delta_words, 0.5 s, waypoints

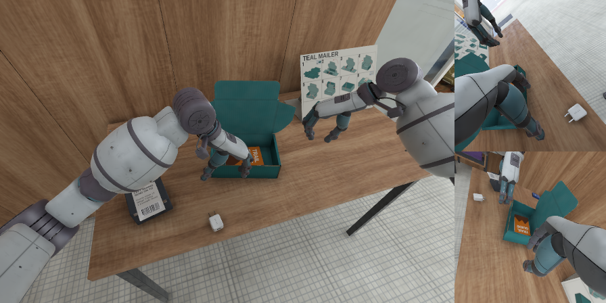R 311 475 504, 0 100 1, -93 -1 36, 31, tips 21 32 153, 29 83 154, 6 84 155. L -4 521 383, -19 98 -5, -93 -20 -30, 108, tips 21 11 153, 30 -119 155, 6 -117 154. Base. Head 2 48. Camera 1450, 0 74 67, 100 0 0

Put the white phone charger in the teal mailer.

R right 0 tipaway 0 close 1t500500500 L left 38 down 24 near 79 tipnear 2 ccw 6 tipleft 6 close 35t500482501i500520500m500515500 B500500500
